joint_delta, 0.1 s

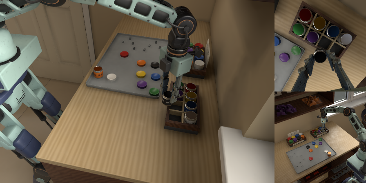R joints 18 61 33 59 -31 68 -28, 679 -23 105, 0 1 -100, 65 -76 -1, 42. Torso joints 401. Base. Camera 613 -589 637, -7 72 -69, 99 12 3

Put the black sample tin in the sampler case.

R465558491371497551470490 B500500500
